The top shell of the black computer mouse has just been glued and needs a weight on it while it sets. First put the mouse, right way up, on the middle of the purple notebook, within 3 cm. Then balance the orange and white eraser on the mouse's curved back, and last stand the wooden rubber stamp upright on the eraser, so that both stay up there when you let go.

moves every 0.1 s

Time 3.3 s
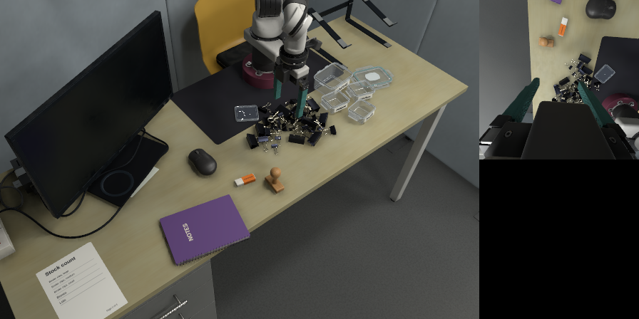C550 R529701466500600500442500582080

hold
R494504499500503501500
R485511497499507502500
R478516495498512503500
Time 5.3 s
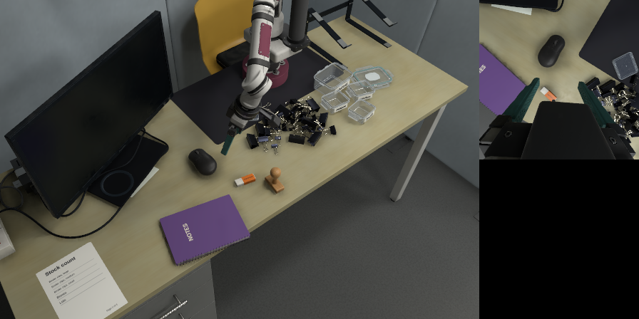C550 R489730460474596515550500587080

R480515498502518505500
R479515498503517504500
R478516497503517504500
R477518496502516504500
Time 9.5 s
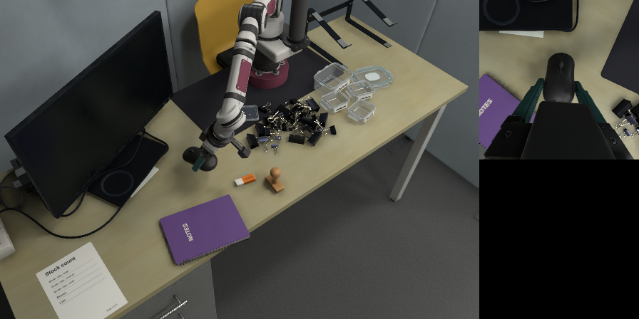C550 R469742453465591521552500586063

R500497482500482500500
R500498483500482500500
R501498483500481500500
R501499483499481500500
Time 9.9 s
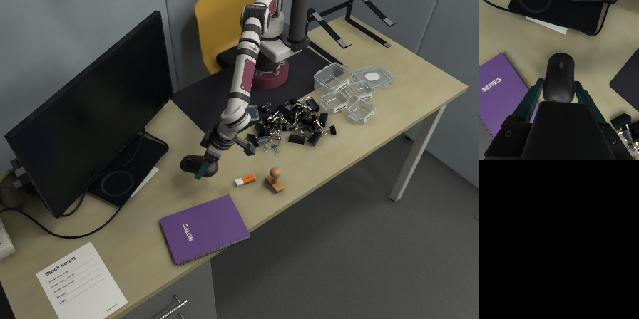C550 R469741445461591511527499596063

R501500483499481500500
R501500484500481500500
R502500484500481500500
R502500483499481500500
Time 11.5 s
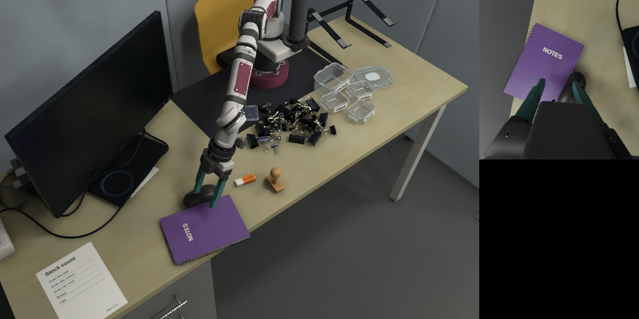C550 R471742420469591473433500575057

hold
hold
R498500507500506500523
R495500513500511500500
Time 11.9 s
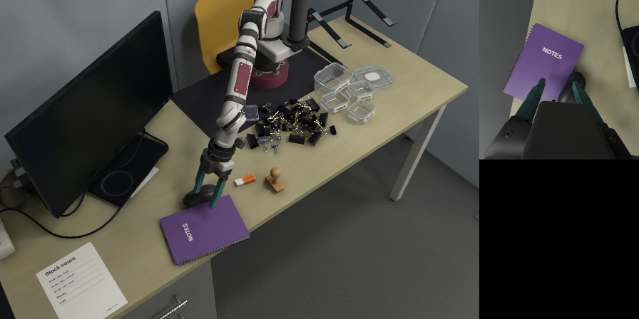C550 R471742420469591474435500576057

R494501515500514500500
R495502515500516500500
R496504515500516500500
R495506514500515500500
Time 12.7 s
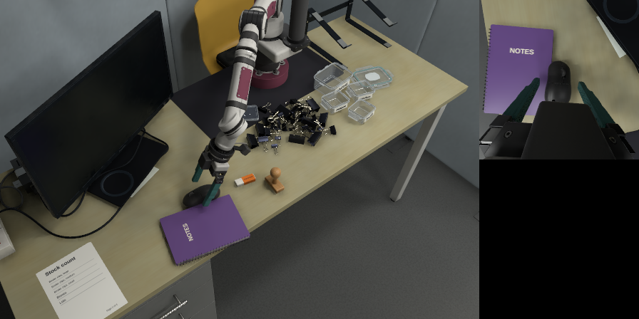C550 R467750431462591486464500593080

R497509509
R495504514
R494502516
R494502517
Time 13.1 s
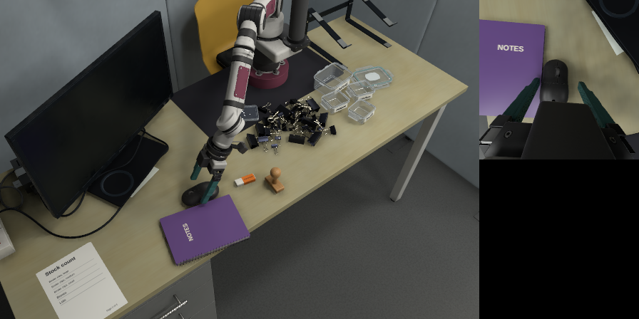C550 R465753436462591485464500593080

R494504516
R494506515
R495508513
R496508511
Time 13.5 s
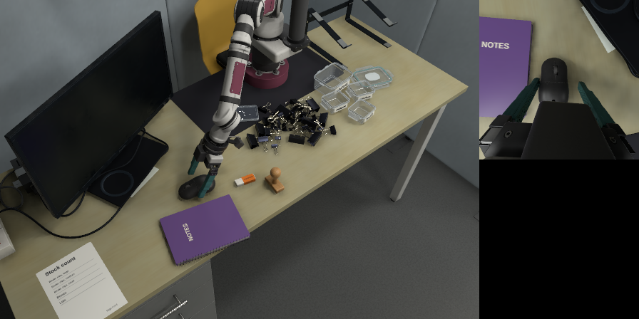C550 R463755442462591485464500593080

R501505505
R505502499
R506501497
R505500498
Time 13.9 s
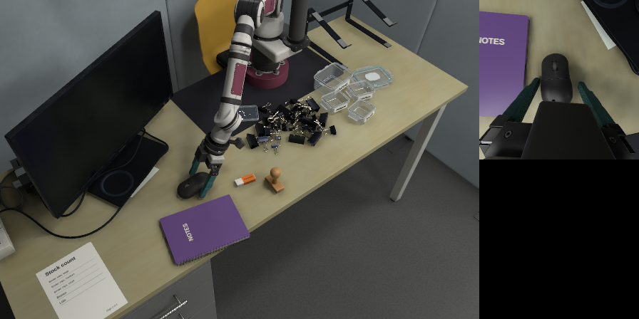C550 R464756442462591485464500593080

R504500499
hold
hold
hold
R500500499500496500500
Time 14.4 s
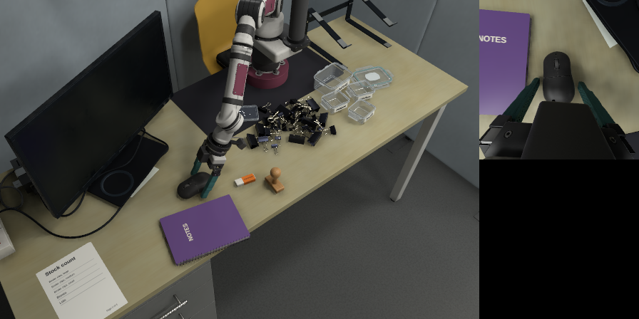C550 R465756442462591485464500593080

R501500498500491500500
R501500498500489500500
R500500498500491500500
R500499499500494500500
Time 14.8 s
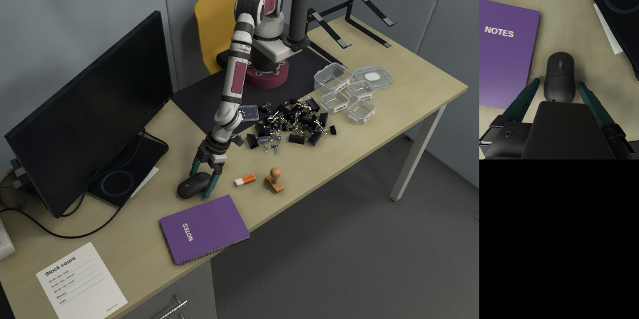C550 R465756441464591480452500588080

R500500500
hold
R500500500500500500478
hold
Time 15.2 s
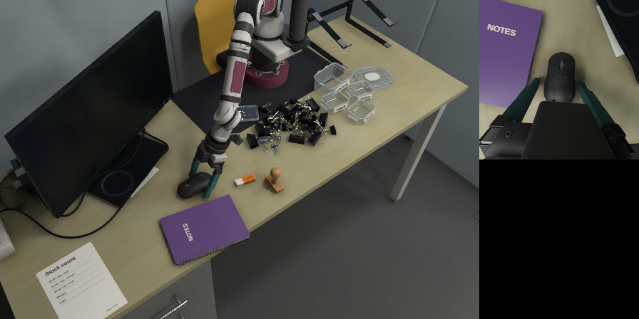C550 R465756441465591480450500587080

R500500500
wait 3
R500500500500500500494
hold
hold
R500488500
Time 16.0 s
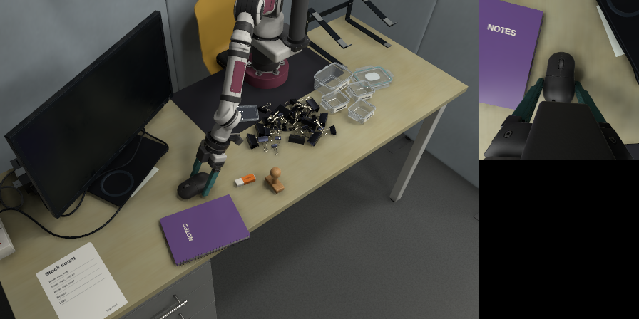C550 R465756441465591480450500586063

R500476497500498500500
R503468486500492500500
R506467475500486500500
R508476466500483500500
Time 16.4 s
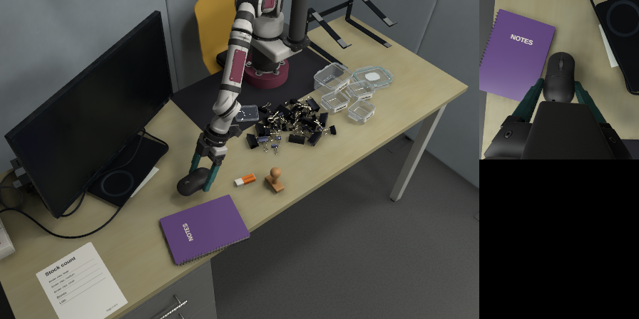C550 R467744436467591476441500580063

R509488460500481500500
R510500457500481500500
R510506458499482500500
R509513464498485500500
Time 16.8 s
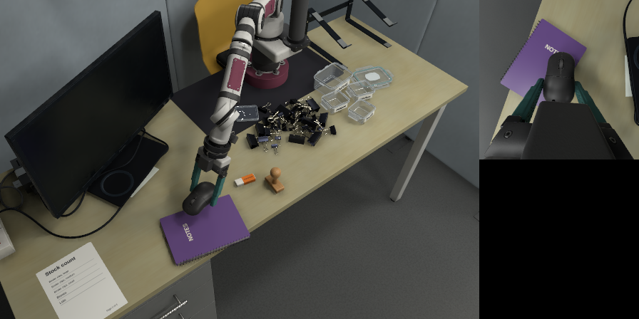C550 R471743419475592470422499562063

R507518473498488500500
R503518484499493500500
R501514493499497500500
R500508498
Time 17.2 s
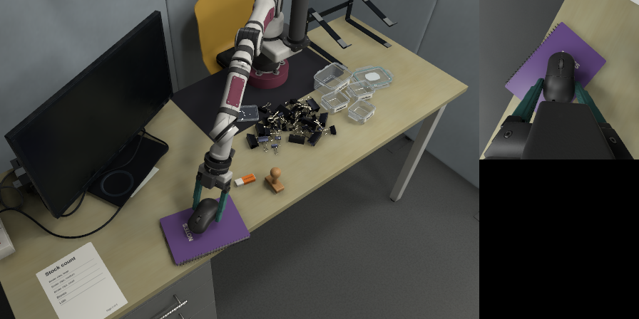C550 R472749411479592466415500553063

R500504499
hold
hold
hold
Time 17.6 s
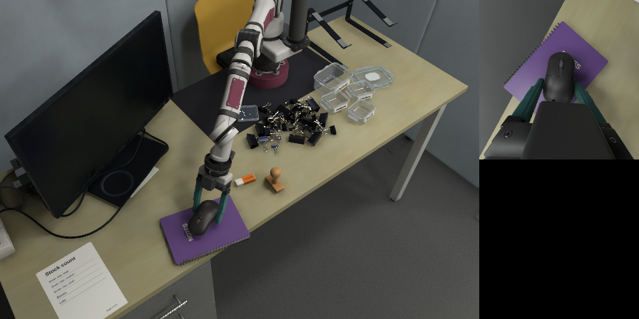C550 R473750411479591465415500552063

R500503500
R500505500
R500506500
R500505500
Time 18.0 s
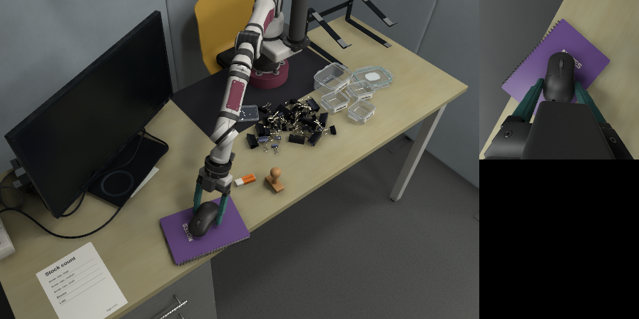C550 R473752411479591466415500552063

R500503500
R500502500500500500518
hold
hold
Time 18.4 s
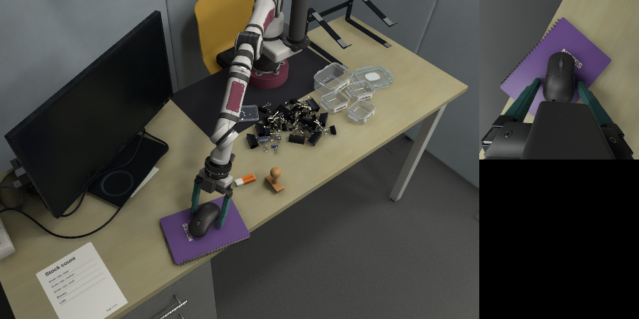C550 R473753411479591466415500552080

hold
hold
hold
R502489504
R505476509500499500500
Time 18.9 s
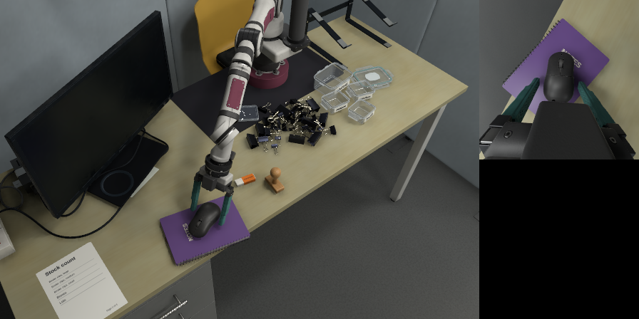C550 R473750412479591465415500552080

R510466517500496500500
R514464523500492500500
R516473528501487500500
R516486530501482500500
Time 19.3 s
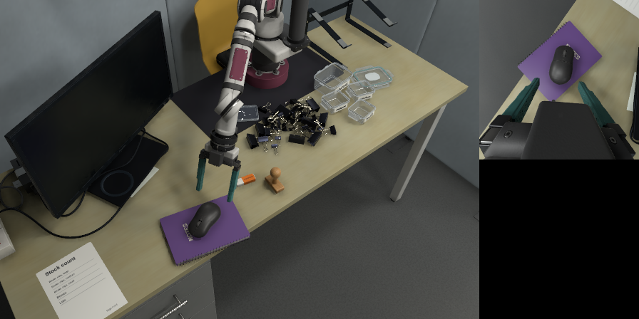C550 R479738422484591462408500539080

R515495529501480500500
R514498527501480500500
R514500526502480500500
R514502526502480500500
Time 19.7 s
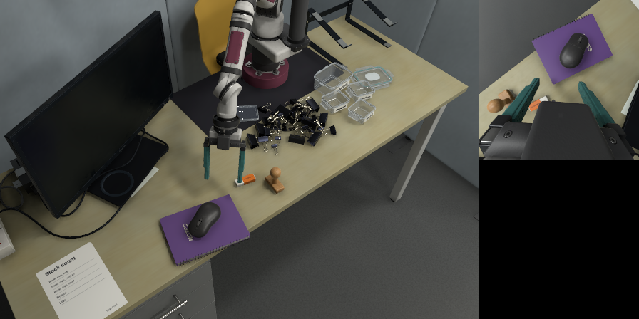C550 R485737433495591459401499511080

R514503526501480499500
R514503526501480499500
R515504526501480500500
R516506527501480500500
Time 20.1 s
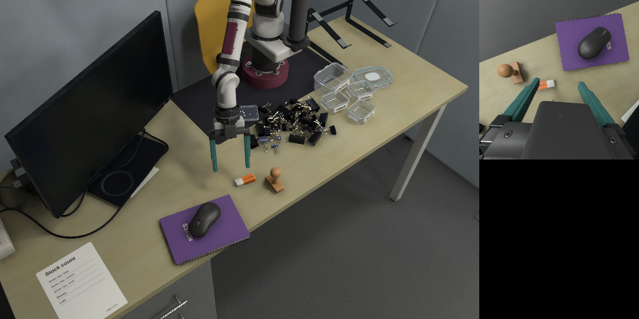C550 R491738444506591459401499483080

R517511526501481499500
R516516522501483499500
R512515513501488500500
R507512505500493500500
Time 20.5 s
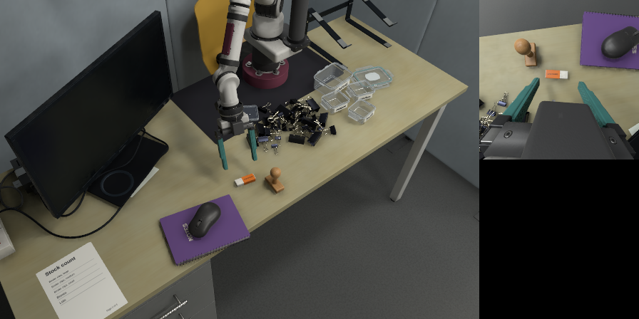C550 R497744451515591462407499463080

R503508501
R501504500
R500501500500499500500
hold
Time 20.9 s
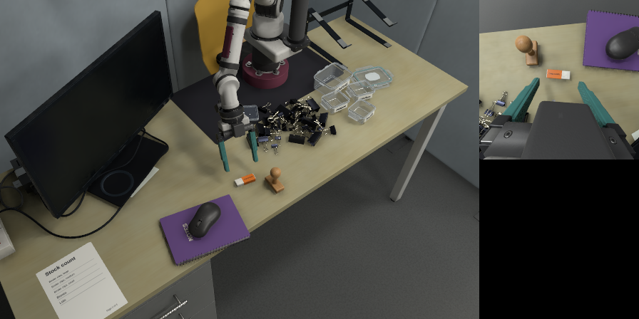C550 R497745451516591462408500461080

hold
hold
R503510495
R505519491
R505523490
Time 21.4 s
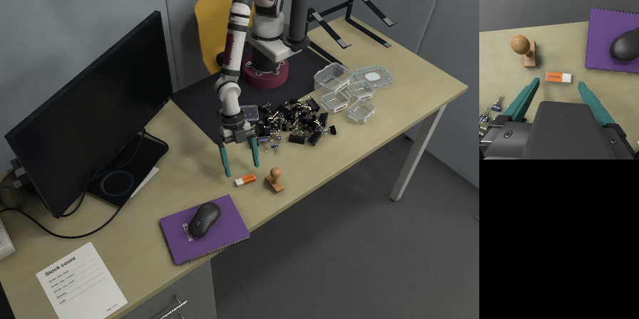C550 R499751449516591462408500461080

R504521491500500500500
R504516493
R503510495
R501505498
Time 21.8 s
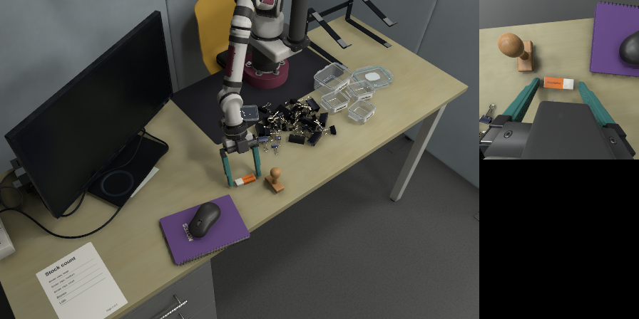C550 R500757446516591463408500461080

hold
R500500500
R500499499500500500460
R500499500500500500460
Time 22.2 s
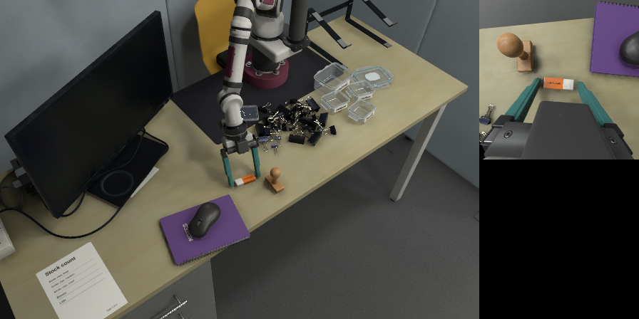C550 R500757446516591463408500461069

R500500500500500500460
R500500500500500500460
R500500500500500500490
R500500500500500500490
R500500500500500500490
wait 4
R500488500500501500500
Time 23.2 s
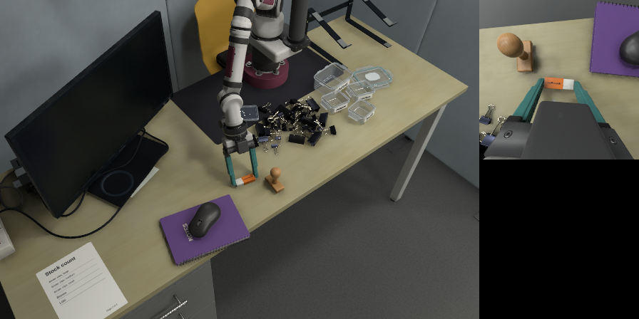C550 R500757446516591462408500461061

R499475499500502500500
R495463494501505500500
R490457487501508499500
R482461476500512499500
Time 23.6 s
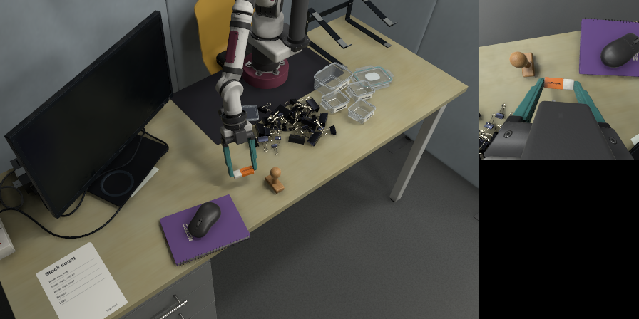C550 R498742444513591462405500467061

R474471467500514499500
R469484460499515500500
R467495456499516500500
R467502456499515500500
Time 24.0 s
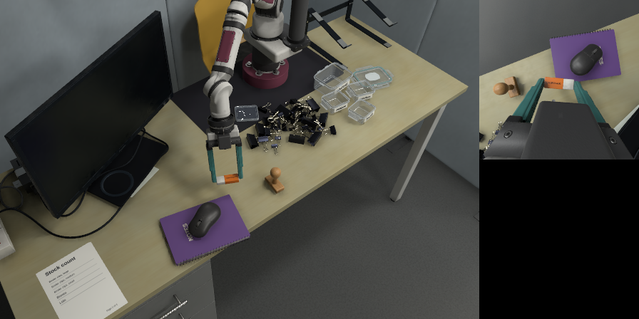C550 R486734428506592461401502488061

R468506458498513500500
R473510465498510500500
R480513473498507501500
R488513483
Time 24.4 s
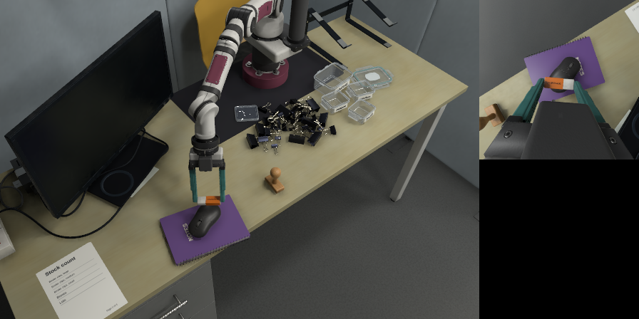C550 R474738414500592460400502504061

R495512491
R498508496499500500500
hold
R500502500
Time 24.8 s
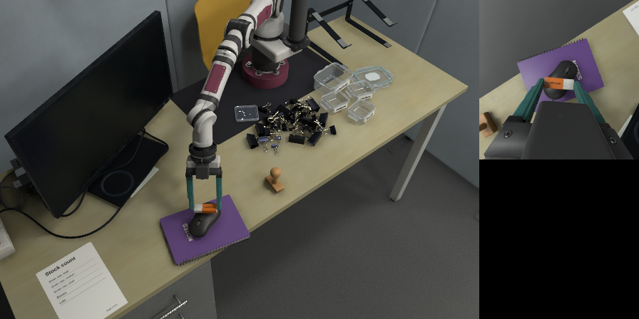C550 R473741412500591459400502505061

hold
hold
hold
R501503500
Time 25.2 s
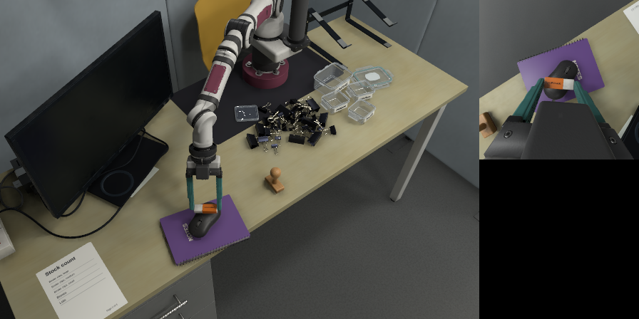C550 R473742412500591459400502504061

R501506500
R500507500
R500505500500500500519
hold
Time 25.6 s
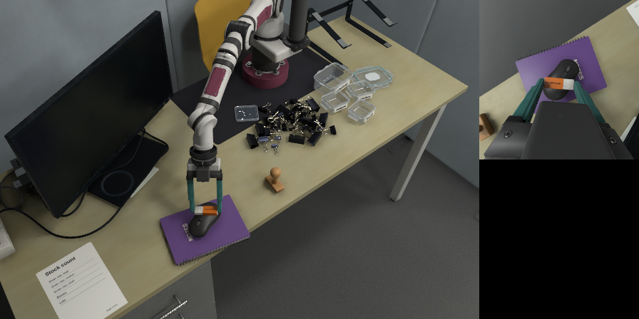C550 R473744412500591459400502504064

hold
R500500500
hold
hold
R500490504
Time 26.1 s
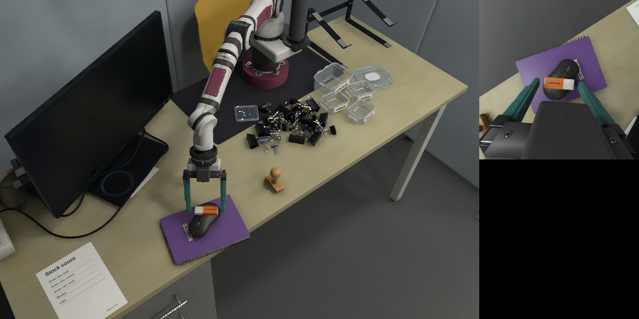C550 R473744412500591459400502504080

R501481510500500500474
R509475518500497500500
R519475526500493500500
R529482531501489500500
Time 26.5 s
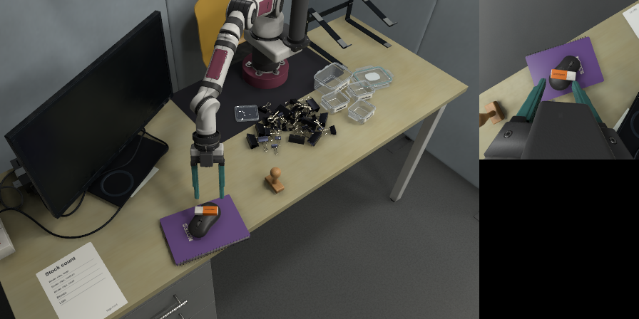C550 R477735418501591458400501500054

R536490533501486500500
R539495533501484500500
R540497533501482500500
R540499533502482500500
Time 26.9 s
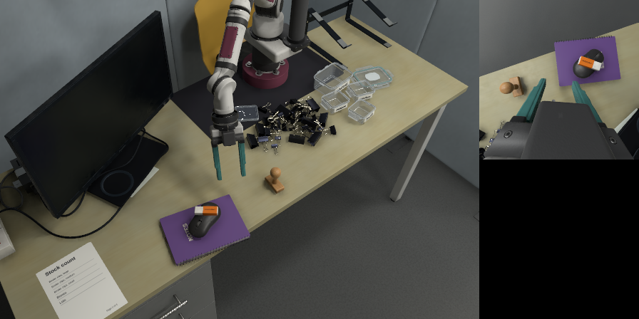C550 R492732432509591459402500478054

R540500532502482500500
R539500531501483500500
R537502528501485500500
R532505523501489500500
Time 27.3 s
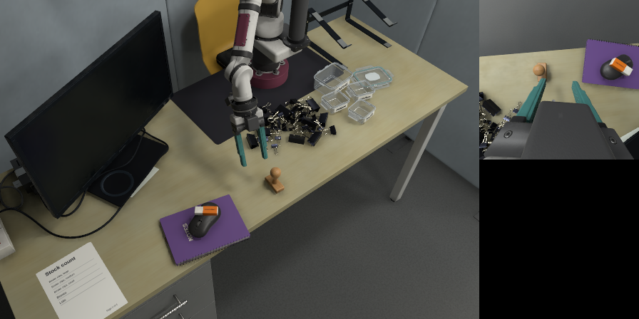C550 R508732445517591463410499456054

R526507517501492499500
R517508509501495499500
R510508503501497499500
R504506501501498500500
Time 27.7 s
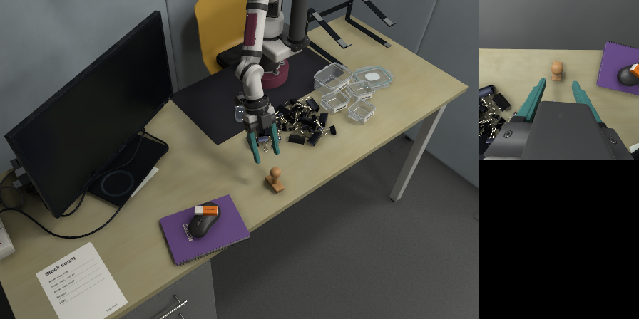C550 R516735449521591465414500449054

hold
R501500500
hold
hold
hold
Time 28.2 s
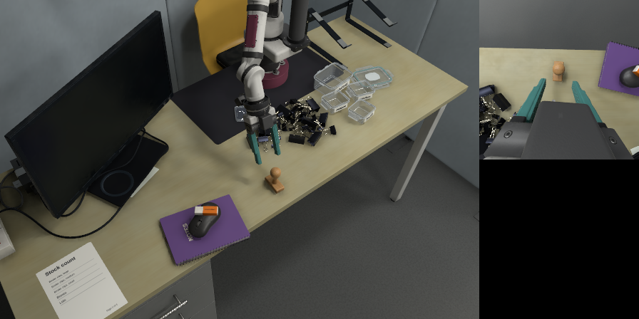C550 R517735449521592465414500449054

R503508497
R506517495
R508525492
R508529489499501500500
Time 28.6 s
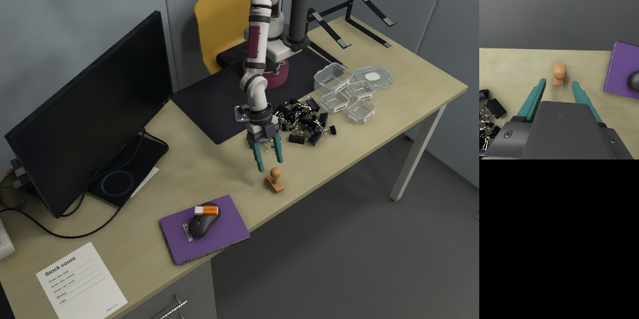C550 R519743446521592466414500449054

R507529489
R506526491
R505521492
R504516493
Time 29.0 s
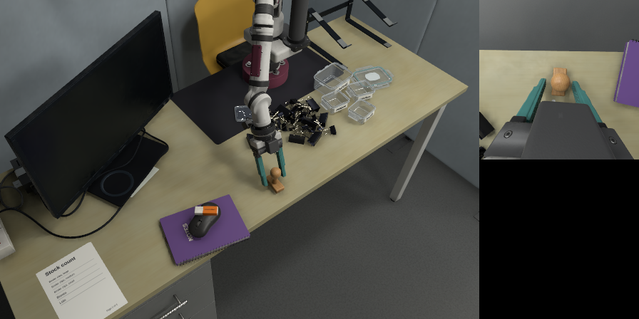C550 R521754443521591465414500449054

R502512495
R501507497
R501503498
hold
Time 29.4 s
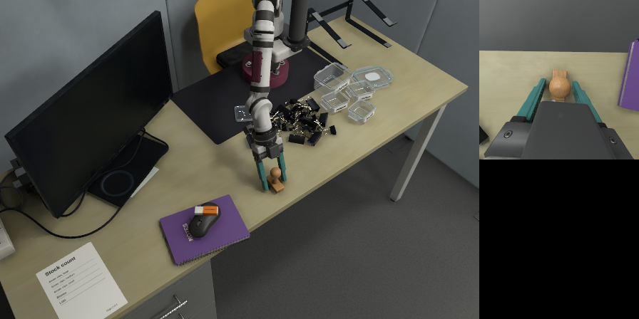C550 R522757441520591465414500449054

hold
R500500500500500500460
R500500500500500500460
R500500500500500500460
R500500500500500500460
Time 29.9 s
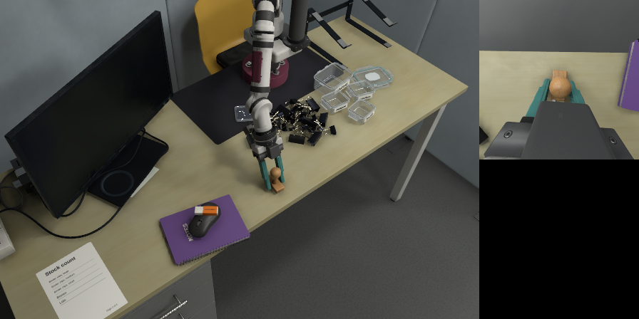C550 R522757441520591465414500449030

R500500500500500500470
hold
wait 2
R499488500500501500500
R499474500500503500500
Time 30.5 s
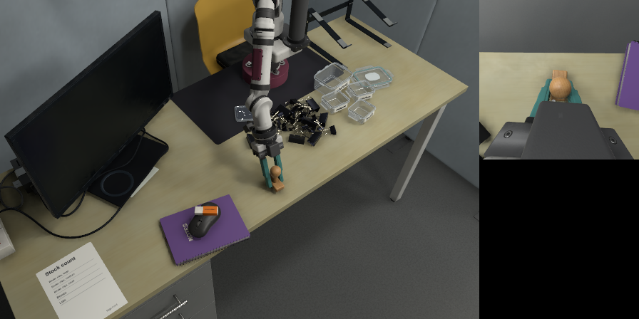C550 R522753441520591464413500450029

R495461497501509499500
R490455493501514499500
R483458489500518500500
R478467486500520500500
